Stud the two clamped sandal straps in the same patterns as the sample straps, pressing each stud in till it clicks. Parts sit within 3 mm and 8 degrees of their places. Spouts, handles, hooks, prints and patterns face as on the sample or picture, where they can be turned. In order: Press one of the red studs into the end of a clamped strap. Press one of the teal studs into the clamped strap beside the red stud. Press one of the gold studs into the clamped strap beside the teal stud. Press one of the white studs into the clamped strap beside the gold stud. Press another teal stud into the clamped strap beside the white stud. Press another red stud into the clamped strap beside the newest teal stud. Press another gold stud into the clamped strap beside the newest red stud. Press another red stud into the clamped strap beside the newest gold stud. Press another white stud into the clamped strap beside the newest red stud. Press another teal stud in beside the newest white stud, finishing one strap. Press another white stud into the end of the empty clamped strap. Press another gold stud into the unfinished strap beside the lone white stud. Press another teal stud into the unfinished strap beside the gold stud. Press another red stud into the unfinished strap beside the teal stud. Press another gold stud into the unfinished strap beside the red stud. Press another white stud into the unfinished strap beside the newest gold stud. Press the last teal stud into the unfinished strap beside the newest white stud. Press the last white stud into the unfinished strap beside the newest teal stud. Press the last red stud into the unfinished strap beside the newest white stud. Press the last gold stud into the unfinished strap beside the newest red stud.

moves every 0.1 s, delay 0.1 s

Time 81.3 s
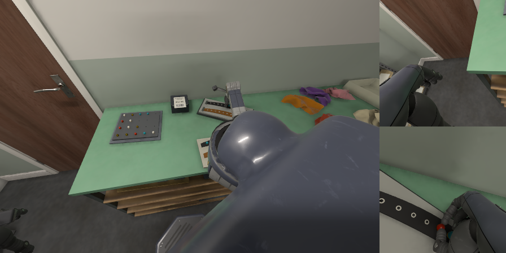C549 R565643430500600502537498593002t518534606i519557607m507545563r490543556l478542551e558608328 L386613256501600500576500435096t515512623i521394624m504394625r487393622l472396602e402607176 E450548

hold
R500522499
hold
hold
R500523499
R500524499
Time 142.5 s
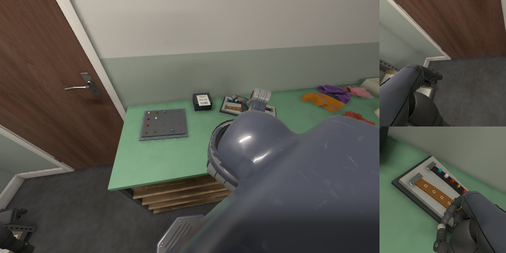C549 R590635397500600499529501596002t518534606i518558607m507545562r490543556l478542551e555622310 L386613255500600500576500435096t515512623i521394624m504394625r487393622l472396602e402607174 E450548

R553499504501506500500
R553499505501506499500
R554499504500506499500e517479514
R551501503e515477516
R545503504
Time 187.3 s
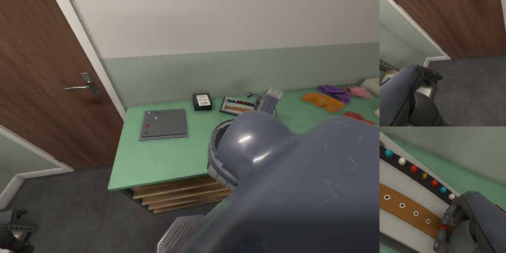C549 R609643410500600500537500593002t518534607i518557608m507545563r489543556l478541551e560610322 L386613255500600500576500435096t515512623i521394624m504394625r487393622l472396602e402607174 E450548

R500501499t502519489i504482487l501500501
R500502499t503522487i505481486
R500503499t503522486i505480485r500501500
R500505499m500500499r500501499l500500499
R500507499
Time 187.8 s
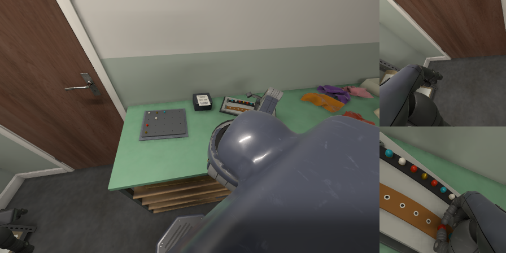C549 R610643410501600500537499593002t517534606i518557608m507545563r490543556l478541551e561610323 L386613256500600500576500435096t515512623i521394624m504394625r487393622l472396602e402607174 E450548

R500509499
R500511499
R500513499
R500515499
R500517499
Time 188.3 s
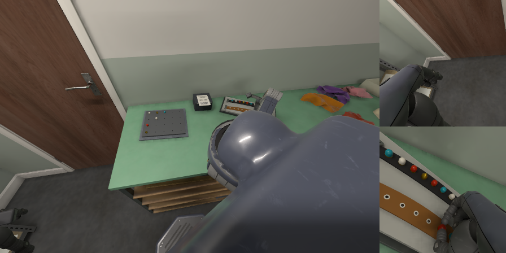C549 R610644411501600501537498593002t517534606i518557607m507545563r490543556l478541551e561610323 L386613256501600500576500435096t515512623i521394624m504394625r487393622l472396602e402607175 E450548

R500519499
R500521500
R500523500
R500525500i504480487
R500527500
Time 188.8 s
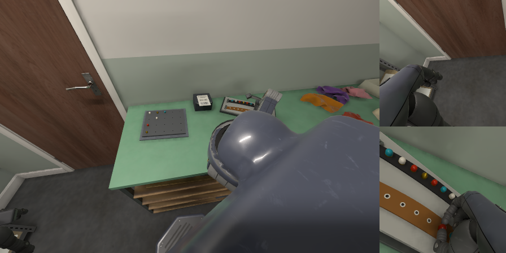C549 R611644412502600502537497593003t518534605i519558607m507545563r490543556l478541551e561610324 L386614256501600500576500435096t515512623i521394624m504394625r487393622l472396602e403607176 E450548

hold
R499527500
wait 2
R499518500t501512495i501489495
R499510500t500501500i500499500
R500504500t501498500i501501500
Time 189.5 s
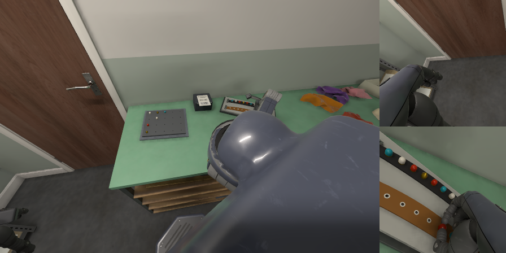C549 R610644411501600501537499593003t517534605i519558607m507545563r490543556l478541551e561610323 L386613256500600500576500435096t515512623i521394624m504394625r487393622l472396602e402607176 E450548

R500498500t500497500i500502500
R500488500i500502500
R499478499t500499500
R495467498501498500500t500501500i500502500m500499503r500498502l500499501
R489460498500496500500t500501501i499502501m500499506r500497504l500499503
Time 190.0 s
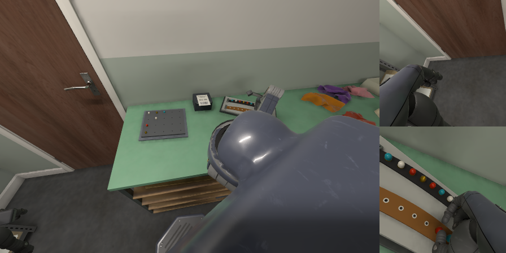C549 R608636410500600500536500593006t518531605i519560607m507545563r490543556l478541551e561608323 L386613255500600500576500435096t515512623i521394624m504394625r487393622l472396602e402607174 E450548

R476463499500494500500i499502501m500500506r500498507l501497504
R463471499500494500500t500500501m500500506l501499505e495503501
R454485498499494501500m500500505r500500504
R450494499500494501500m500500502
R449499499500493500500m500500502r500500502l500500502
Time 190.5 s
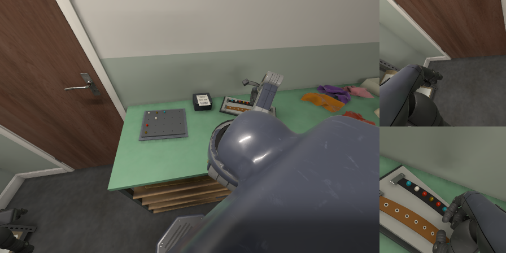C549 R591623410500600500527500596006t518532606i518562607m507544572r490540564l478539557e556611324 L386613255500600500576500435096t515512623i521394624m504394625r487393622l472396602e402607174 E450548

R449500499500493500500r500500502
R449500499500493501500l500500502
R449499499500493501500m500500501l501500501
R449499499500493500500l501500501
R449500499499492500500
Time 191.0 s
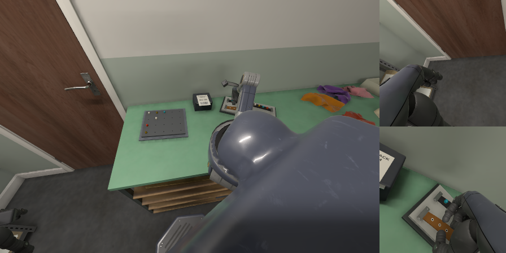C549 R562623410500600501514499599006t518532607i518562607m507544574r490540566l479539559e547617322 L386613255500600500576500435096t515512623i521394624m504394625r487393622l472396602e402607174 E450548

R449500499500492500500
R449499499500492501500
R450499499500492501500e489501503
R450499499500493500500e489500503
R449500499500493500500e487500504
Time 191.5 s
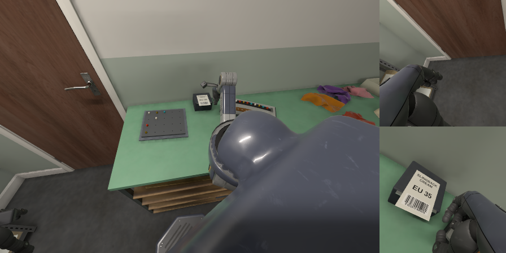C549 R530623410500600500497500600006t518532607i518562607m507544574r490540566l479539560e539619323 L386613255500600500576500435096t515512623i521394624m504394625r487393622l472396602e402607174 E450548

R449500499500492501500
R449499500500492501500
R449499500500492500500
R450499499500493500500
R450499499500493500500
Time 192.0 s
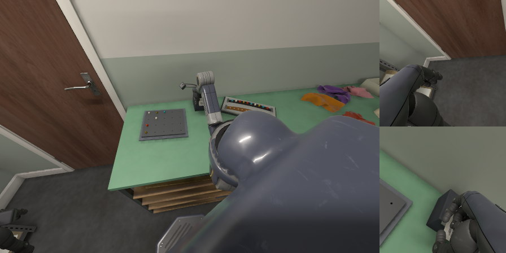C549 R501623410500600500482500598006t518532607i518562607m507544574r490540566l479539560e531617327 L386613255500600500576500435096t515512623i521394624m504394625r487393622l472396602e402607174 E450548

R449499499500493500500
R449499499501493501500
R450499499501493501500
R450499499500494500500
R449499500500494500500
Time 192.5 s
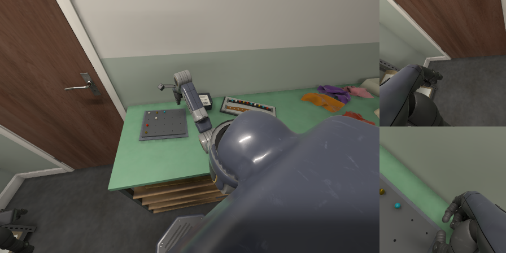C549 R476623411500600500471500596006t518532607i518562607m507544574r490540566l479539560e520613332 L386613255500600500576500435096t515512623i521394624m504394625r487393622l472396602e402607174 E450548

R450501499500494501500e480486510
R452507499501495501500
R456515499501495500500
R467527499
R480534500
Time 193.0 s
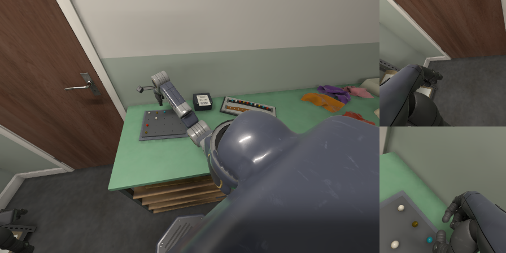C549 R449628411501600500461500592006t518532607i518562607m507544574r490540566l479539560e509608335 L386613255500600500576500435096t515512623i521394624m504394625r487393622l472396602e402607174 E450548

R492531499
R499521499
R501510499
hold
hold
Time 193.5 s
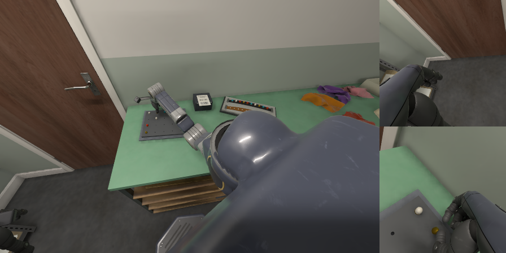C549 R445641411500600500461500592006t518532607i518562607m507544574r490540566l479539560e508610332 L386613255500600500576500435096t515512623i521394624m504394625r487393622l472396602e402607174 E450548

hold
hold
hold
R502499500
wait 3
R501505498
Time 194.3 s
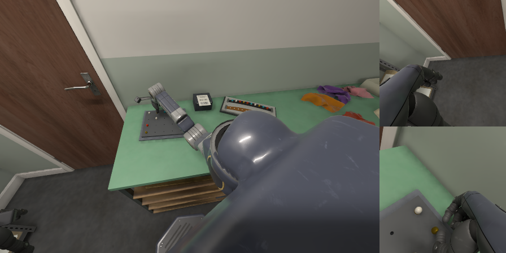C549 R446641411500600500461500592006t518532607i518562607m507544574r490540566l479539560e509610332 L386613255500600500576500435096t515512623i521394624m504394625r487393622l472396602e402607174 E450548

R501510498
R500511499
R500508499t500504500i500496500
R501505499t500505500
R501503499i501495500
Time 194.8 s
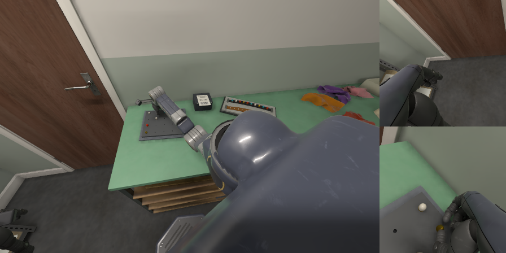C549 R446646411500600500461500592002t518535607i518559608m507544574r490540566l479539560e509612331 L386613255500600500576500435096t515512623i521394624m504394625r487393622l472396602e402607174 E450548

Ri501495500
Rt500499499i500498499
Rt500502497i500496497m500500498r500500498l500500498
Rt501506496i501495496m500500497r500500497
Rm500500497r500500497l501500497
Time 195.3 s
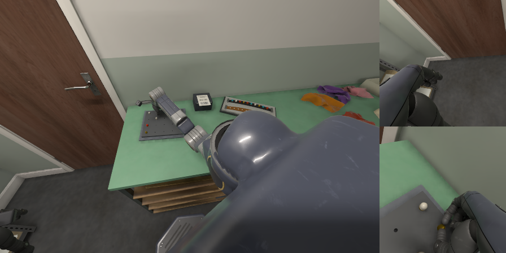C549 R445646411500600500461500592002t517534606i518558607m507544573r490540565l479539558e509612331 L386613255500600500576500435096t515512623i521394624m504394625r487393622l472396602e402607174 E450548

Rt501507497i501494497m500500497r500500497
R501498500m500500497r500500497l501501498
R501491500m500500497r500500497l500500498
R501480500
R504466499500502500500m500500497r500501497l500500498
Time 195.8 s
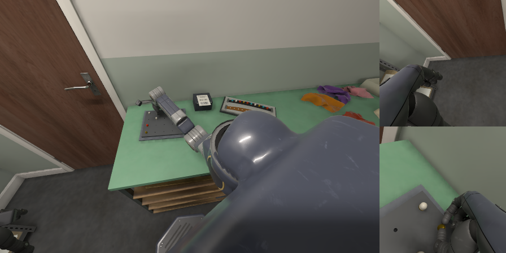C549 R446642411500600500461500592002t518534606i518558607m507544568r490540560l479539555e509611332 L386613255500600500576500435096t515512623i521394624m504394625r487393622l472396602e402607174 E450548

R510456499500505500500
R523459499500506500500m500500497r500501497l500501498
R536467500500506500500e516498506
R547481500500506500500m500501498r500501498l500501499
R552493500499507500500
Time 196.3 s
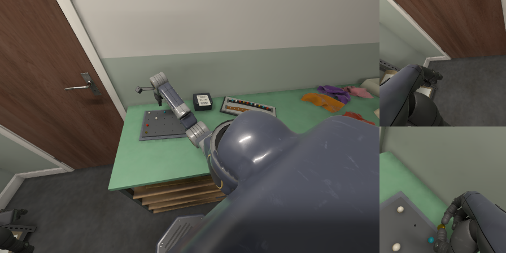C549 R461623411500600501471499596002t518534606i518558607m507544564r490541557l478540552e515610334 L386613255500600500576500435096t515512623i521394624m504394625r487393622l472396602e402607174 E450548

R553499500499507500500
R553499501500507500500r499501499l500501499
R553499500500508500500
R553499500500508500500
R554500500500508499500
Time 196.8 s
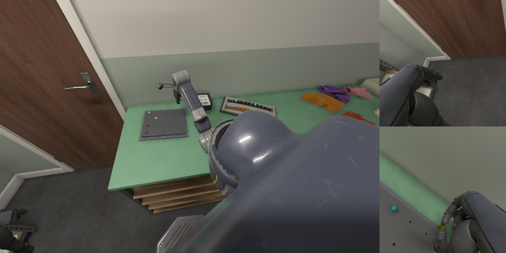C549 R490623411499600500486500599002t518534606i518558607m507545563r489543556l478542551e526616329 L386613255500600500576500435096t515512623i521394624m504394625r487393622l472396602e402607174 E450548

R554500500500508499500
R553499500500508500500
R552500500500508500500e518502494
R553499500500508500500
R553499499500508500500
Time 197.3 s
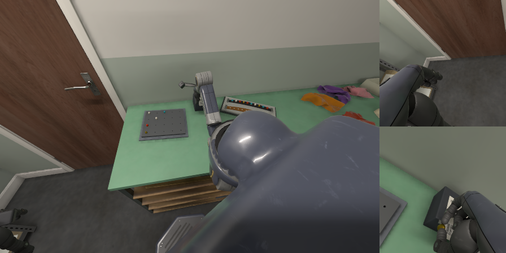C549 R517624411500600500500500600002t518534606i518558607m507545563r489543556l478542551e536618325 L386613255500600500576500435096t515512623i521394624m504394625r487393622l472396602e402607174 E450548

R553500499499508499500
R553500500500508499500
R553499500500508500500
R553499500500508500500
R553499500500508500500
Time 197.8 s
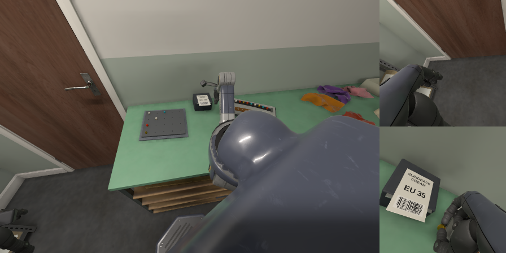C549 R550624412500600500517500599002t518534606i518558607m507545563r489543556l478542551e543618324 L386613255500600500576500435096t515512623i521394624m504394625r487393622l472396602e402607174 E450548

R553499500500508500500
R553499500501507499500e519492501
R553498499501507499500
R553499499500507500500
R552500499500506500500
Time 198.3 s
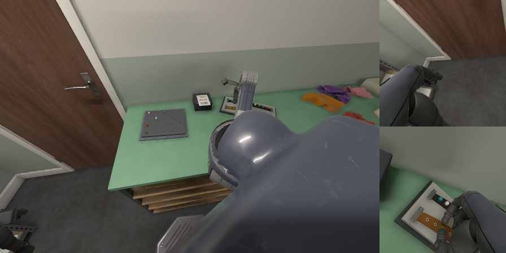C549 R576623412500600500529500596002t518534606i518558607m507545563r489543556l478542551e553613325 L386613255500600500576500435096t515512623i521394624m504394625r487393622l472396602e402607174 E450548

R551503500501506499500
R549509500501505499500
R539522499500503500500
R527531499
R514529499
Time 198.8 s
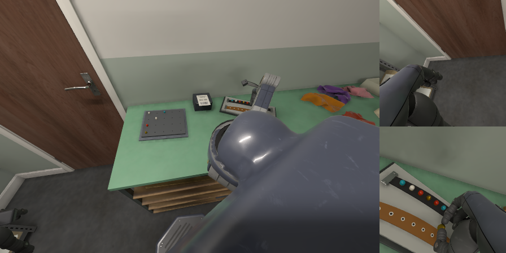C549 R601631412499600499537501593002t518534606i518558607m507545563r489543556l478542551e559608325 L386613255500600500576500435096t515512623i521394624m504394625r487393622l472396602e402607174 E450548

R505521499
R500510498
R499502498
hold
hold
